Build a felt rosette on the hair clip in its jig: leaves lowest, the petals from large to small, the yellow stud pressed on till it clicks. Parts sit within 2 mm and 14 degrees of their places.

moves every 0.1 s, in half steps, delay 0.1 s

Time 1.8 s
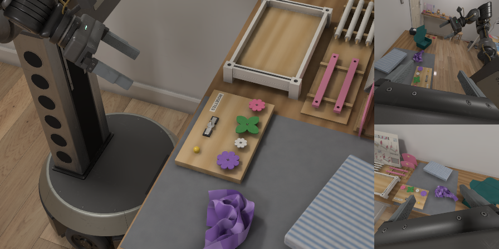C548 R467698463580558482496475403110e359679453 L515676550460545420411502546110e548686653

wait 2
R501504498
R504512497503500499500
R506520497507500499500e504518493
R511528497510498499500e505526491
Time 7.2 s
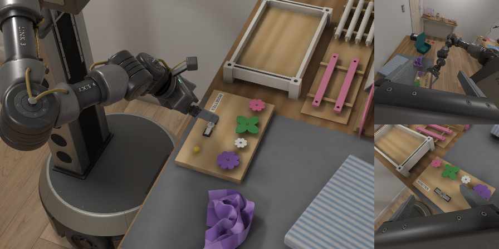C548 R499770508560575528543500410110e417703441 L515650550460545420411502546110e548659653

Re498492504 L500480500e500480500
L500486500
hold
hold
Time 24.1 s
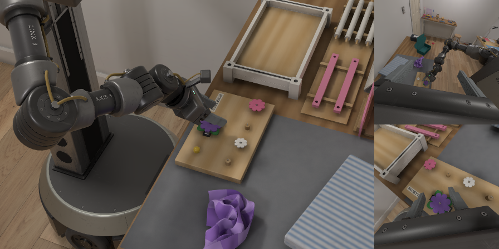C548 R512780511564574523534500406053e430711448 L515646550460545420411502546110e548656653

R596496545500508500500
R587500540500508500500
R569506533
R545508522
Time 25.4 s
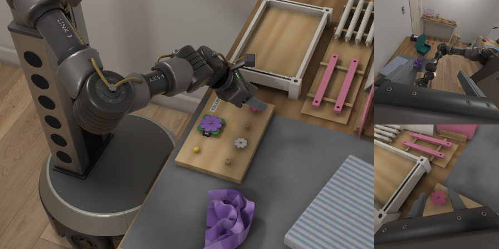C548 R534783521565574520529500404053e449716459 L515646550460545420411502546110e548656653

R500514500e501504503
R500508500e499504502
R500504500e499502502
R500502500
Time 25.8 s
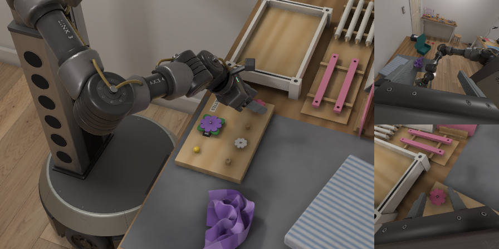C548 R534786521565574520529500404053e449717460 L515646550460545420411502546110e548656653

hold
R500500500500502500477
hold
hold
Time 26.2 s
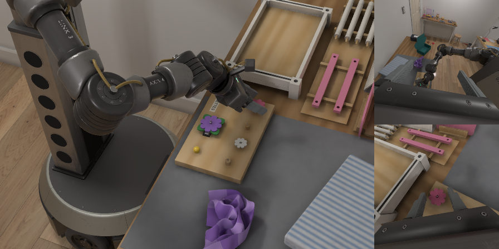C548 R534786521565574519528500404045e449717460 L515646550460545420411502546110e548656653

hold
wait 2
R500492500
R498486499500498500500
R485478494500494500500
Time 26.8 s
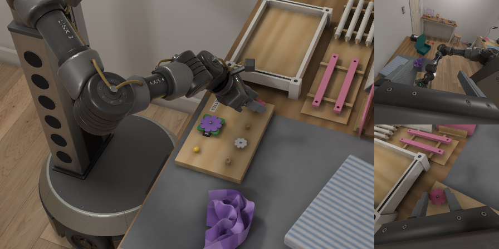C548 R534785521565574519528500404041e449716460 L515646550460545420411502546110e548656653

R470478488500490500500
R452480479500480500500
R440484472501472498500
R435488469501466498500
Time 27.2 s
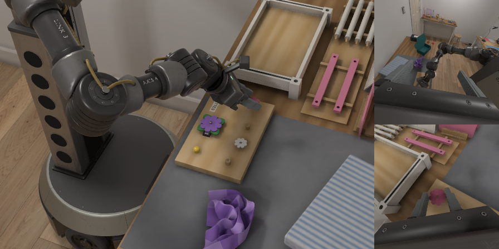C548 R528781518563574525537500407041e441712453 L515646550460545420411502546110e548656653

R436492472500464500500
R436494475500464500500
R435498474502464501500
R436502472502470501500
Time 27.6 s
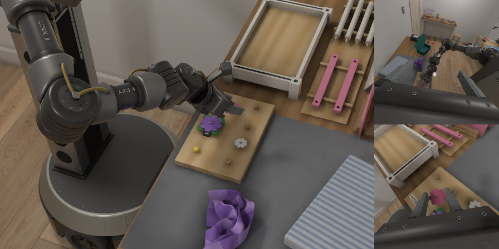C548 R513780512554573541560500420041e430707446 L515646550460545420411502546110e548656653

R440504472500476500500
R456506481
R474508488
R490506497
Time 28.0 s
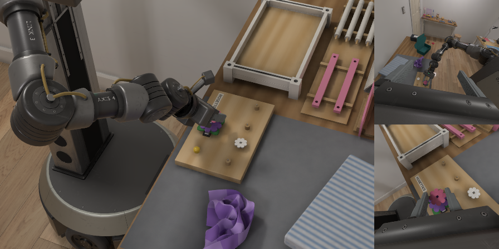C548 R504781508550573547568500427041e422705444 L515646550460545420411502546110e548656653

hold
hold
R500500500
hold
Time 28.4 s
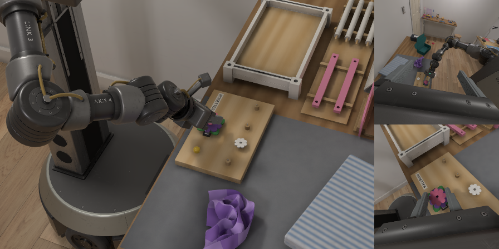C548 R504781508550573547568500427041e421705444 L515646550460545420411502546110e548656653

R500502500
R500506500
R500508500
R500510500
R500510500
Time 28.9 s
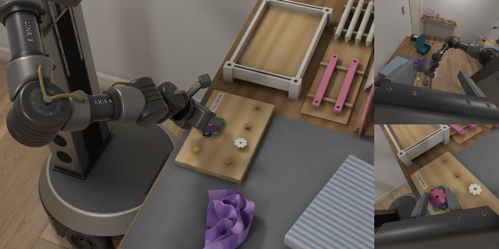C548 R504782508550573547568500427041e422706444 L515646550460545420411502546110e548656653

R500512500
R500512500
R500512500
R500508500
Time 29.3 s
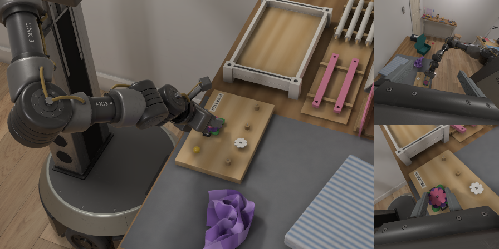C548 R504784508550573546568500427041e422707444 L515646550460545420411502546110e548656653

R500504500
hold
hold
R500500500500500500510
R500500500500500500507
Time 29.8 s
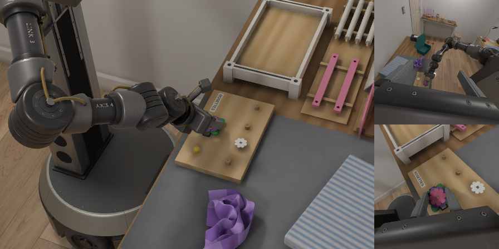C548 R504785508550573546568500427041e422707445 L515646550460545420411502546110e548656653

hold
hold
hold
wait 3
R500492500
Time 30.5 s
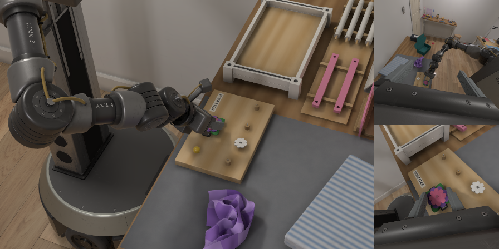C548 R504785508550573547568500427048e422707445 L515646550460545420411502546110e548656653

R501484498
R507476492500504500500e504478493
R516474483500510500493e506478494
R528478474500520500500e502488496
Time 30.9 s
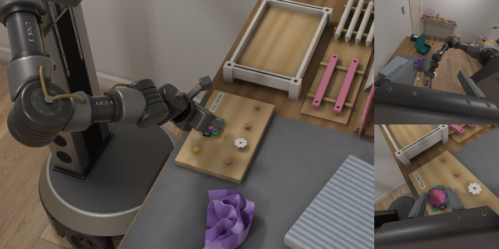C548 R505782507551573545566500425048e422704444 L515646550460545420411502546110e548656653

R534484466499528502500
R538490464499532502500
R538494464500534500500
R538500464500534500500
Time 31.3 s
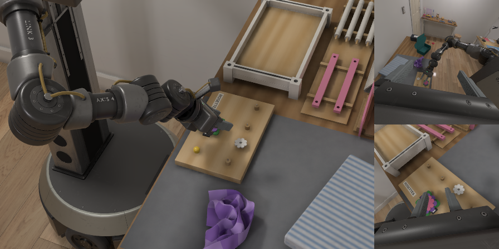C548 R512779500559574534550500413041e423704444 L515646550460545420411502546110e548656653

R536502463500534500500
R539504462500530500500
R535508464500524500500
R528510474498514499500
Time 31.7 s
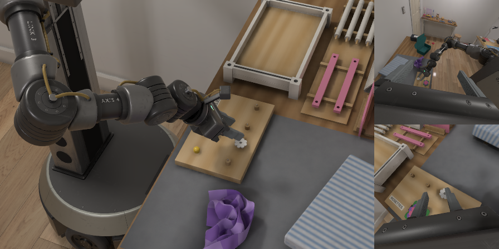C548 R520780491564574521530501405041e426706445 L515646550460545420411502546110e548656653

R516510483
hold
R501502498500500500500
hold
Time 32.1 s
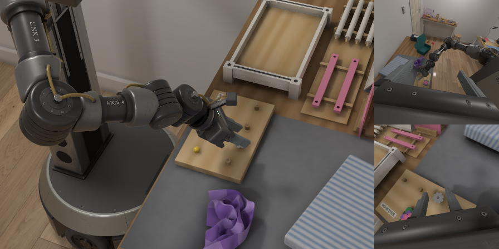C548 R522782490565574519529500404041e426707445 L515646550460545420411502546110e548656653

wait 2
R502506501
R502514501
R500520500
R498518499
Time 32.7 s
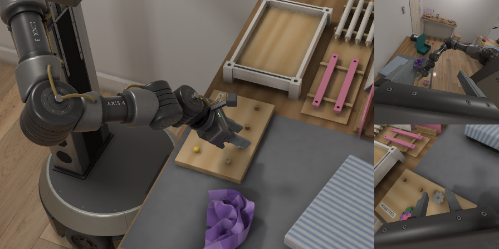C548 R522784490565574519529500404041e427708446 L515646550460545420411502546110e548656653

R498514499
R500508500
R500504500
hold
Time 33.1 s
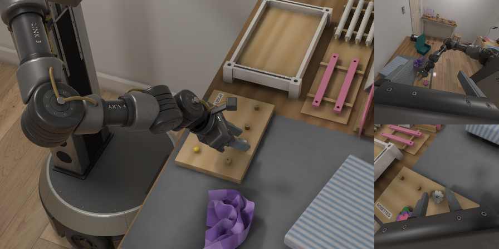C548 R522786490565574519529500404041e427709446 L515646550460545420411502546110e548656653

hold
R500500500500500500477
hold
hold
hold
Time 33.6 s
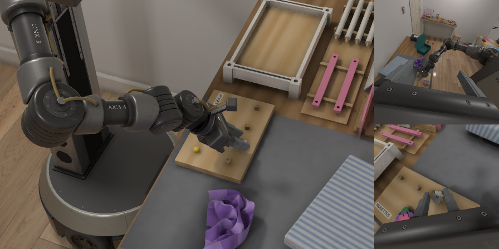C548 R522786490565574519529500404029e427709446 L515646550460545420411502546110e548656653

hold
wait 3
R500492500
R496486503
R487476511
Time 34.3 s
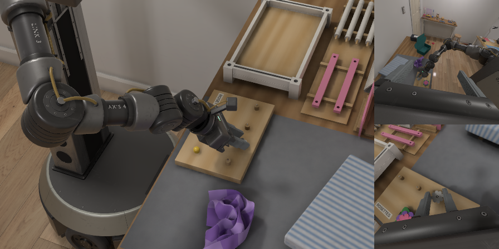C548 R522785490565574519529500404029e427709446 L515646550460545420411502546110e548656653

R474472527500498500500
R454474548500494500500
R435482565500490500500e475494491
R429492569500490500500
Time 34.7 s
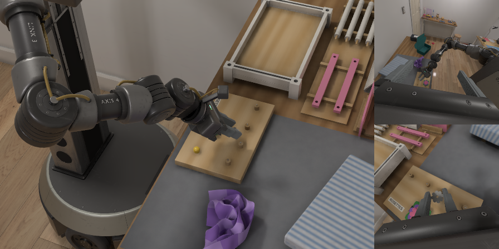C548 R512780500564574522533500405029e423707445 L515646550460545420411502546110e548656653

R439498558502492501500
R458506541
R479510523
R493508510
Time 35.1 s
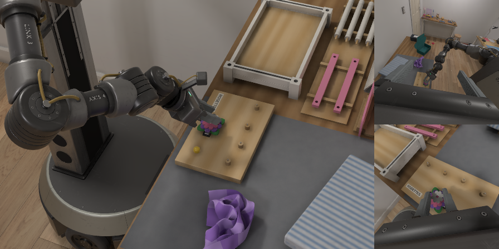C548 R505781507563574524535500406029e420709445 L515646550460545420411502546110e548656653

R498504504
hold
hold
hold
R500502500
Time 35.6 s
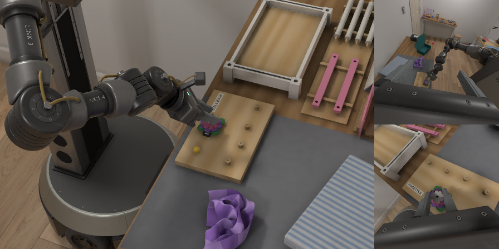C548 R504781507563574524535500406029e420709445 L515646550460545420411502546110e548656653

R500506500
R500508500
R500510500
R500508500
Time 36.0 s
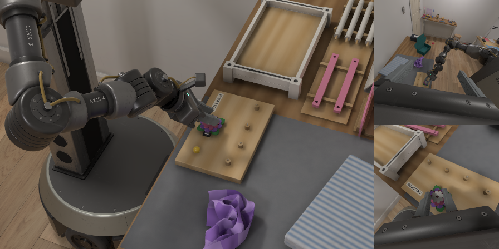C548 R504783507563574524535500406029e420710445 L515646550460545420411502546110e548656653

R500508500
R500508500
R500508500
hold
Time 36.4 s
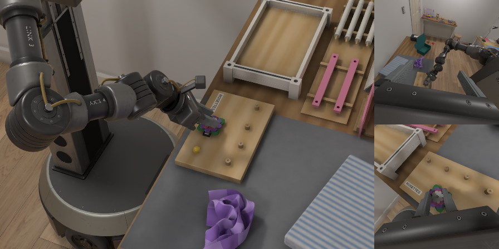C548 R504784507563574524535501406029e420711445 L515646550460545420411502546110e548656653

hold
hold
R497500501498500499510
R499500502498500499507
R500500500500500500500
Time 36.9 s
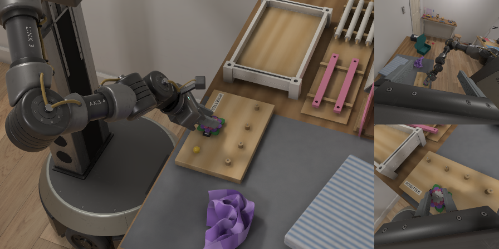C548 R504784507563574523535500406039e419711446 L515646550460545420411502546110e548656653

R500500500
hold
hold
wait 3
R500492500
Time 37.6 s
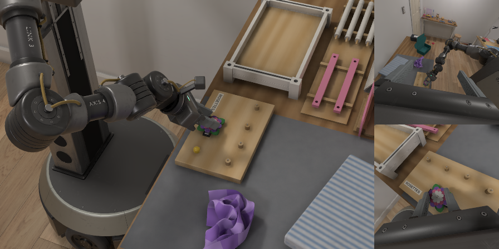C548 R504784507563574524535500406036e419711446 L515646550460545420411502546110e548656653

R499484497
R495476488
R487474473500504500491
R477478446500508500500
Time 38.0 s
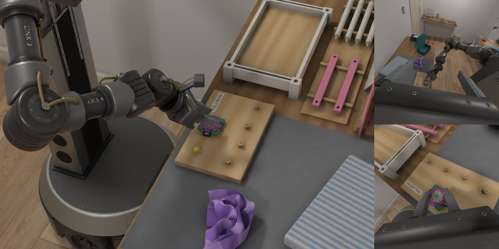C548 R503781505563574523534500406036e417708444 L515646550460545420411502546110e548656653

R468488424499512502500
R466500420499510502500
R471508432499508502500
R481512456
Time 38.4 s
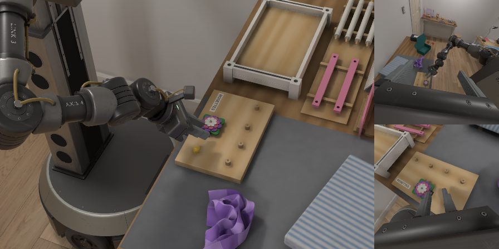C548 R496780490564575518527500404027e406703441 L515646550460545420411502546110e548656653

R491512475
R496508491
hold
hold
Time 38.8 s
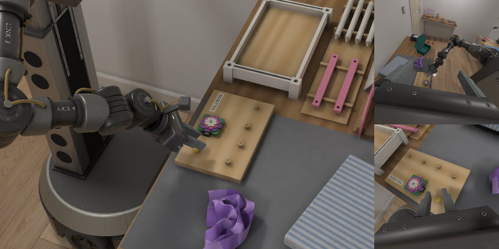C548 R496781488564575518527500404027e404703441 L515646550460545420411502546110e548656653

hold
R498510504e504500500
R496522503e505508503
R496528503e504510502
R497528501
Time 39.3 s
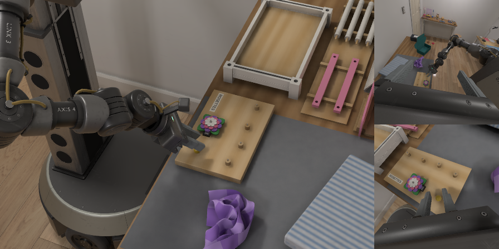C548 R495785488564575518527500404027e404704441 L515646550460545420411502546110e548656653

R500520500
R500512500
R500506500
hold
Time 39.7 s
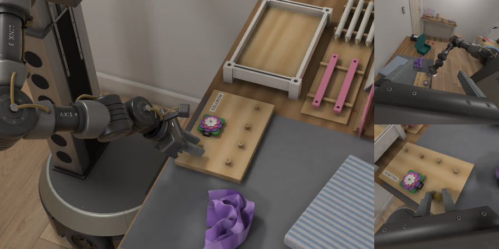C548 R495788488564575518527500404027e405705442 L515646550460545420411502546110e548656653

hold
R500500500500502500473
hold
hold
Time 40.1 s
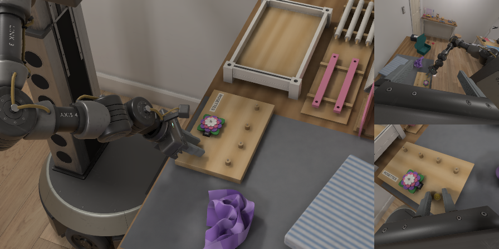C548 R495788488564575518527500404015e405706442 L515646550460545420411502546110e548656653

hold
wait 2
R500492500
R501484503
R504470509
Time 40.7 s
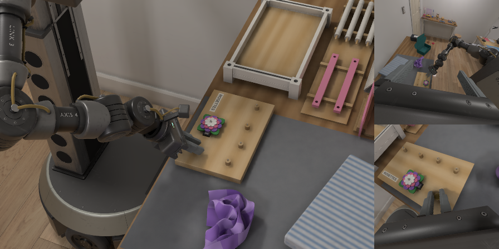C548 R495787488564575518527500404015e405705442 L515646550460545420411502546110e548656653

R511462522
R524458549
R535464574
R540480581
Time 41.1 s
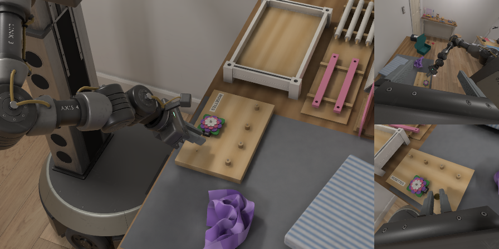C548 R498780494564575518527500404015e411705442 L515646550460545420411502546110e548656653

R535496571
R522506548
R511510526
R503508511
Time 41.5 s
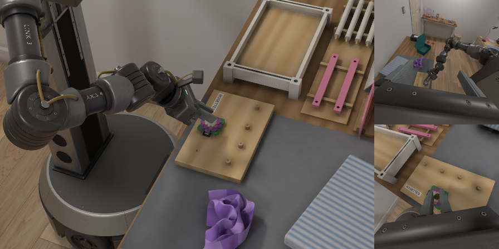C548 R504779507564575518527500404015e421709445 L515646550460545420411502546110e548656653

hold
hold
hold
R500502500
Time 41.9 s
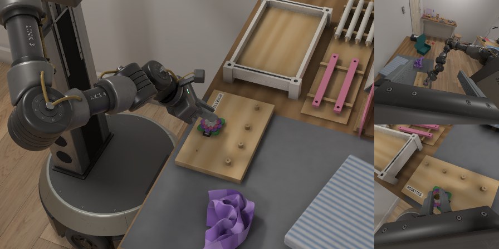C548 R504780507564575518527500404015e421710445 L515646550460545420411502546110e548656653

R500506500
R500508500
R500510500
R500508500
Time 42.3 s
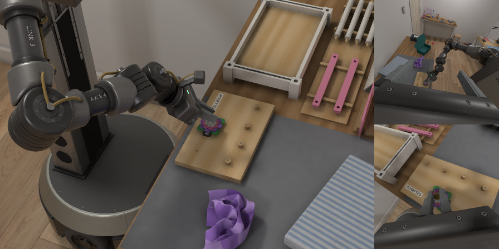C548 R504782507564575518527500404015e421711446 L515646550460545420411502546110e548656653

R500508500
hold
hold
hold
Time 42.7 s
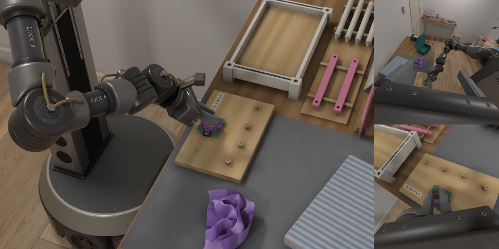C548 R504783507564575518527500404015e421712446 L515646550460545420411502546110e548656653

R500506500
R500512500499500502500e506500501
R500518500e510500503
R500522500500500504500e510504503
R500524500
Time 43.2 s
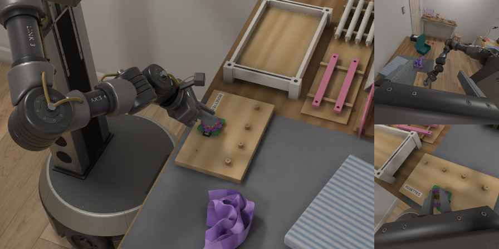C548 R505783507565574517526500404015e421711446 L515646551460545420411502546110e548656653

R498526499
R498526499
hold
hold
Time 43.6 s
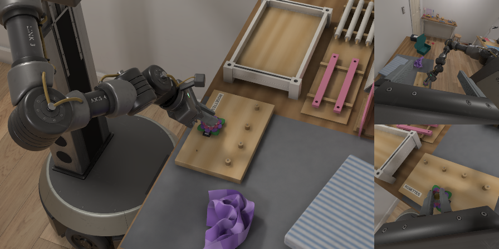C548 R505783507565574518526500404015e421712446 L515646551460545420411502546110e548656653

R498514499
R498508499498498504500
R500502500499498502500
R500498500
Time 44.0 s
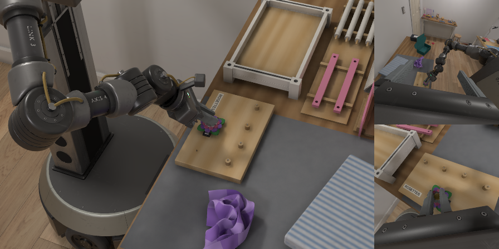C548 R505783507564575518527500404015e421711446 L515646550460545420411502546110e548656653

R500496500500500500500
R500494500
hold
hold
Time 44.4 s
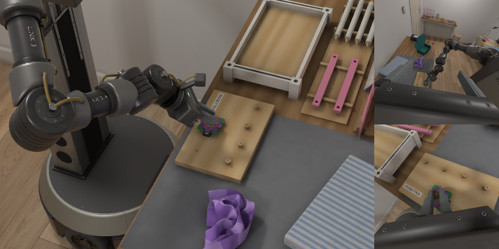C548 R505783507564575518527500404015e421711446 L515646550460545420411502546110e548656653

hold
R500504500
R498506499500500500515
hold
hold
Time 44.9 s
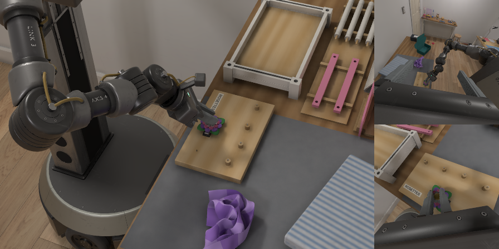C548 R504783507564575518527500404023e421711446 L515646550460545420411502546110e548656653

hold
R499498502
R499492502
R500482500
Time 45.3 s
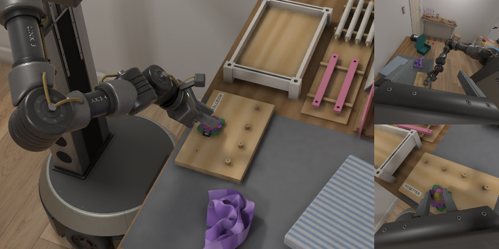C548 R504782507564575518527500404030e421711446 L515646550460545420411502546110e548656653

R500468500
R498456499500500500540
R492438498
R488422496
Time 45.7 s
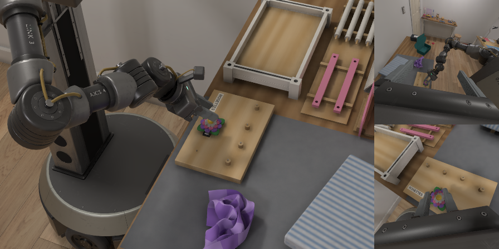C548 R504775507564575518527500404045e421706444 L515646550460545420411502546110e548656653

R484418496
R480426494
R482448495
R488466496e498468492
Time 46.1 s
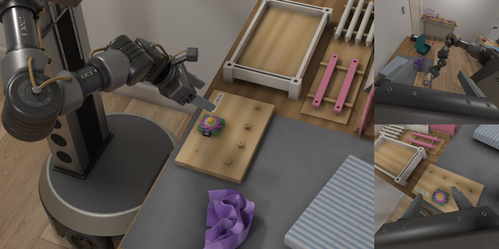C548 R500760506564575518527500404070e420696441 L515646550460545420411502546110e548656653

R494484499
hold
R500500500500500500500
hold
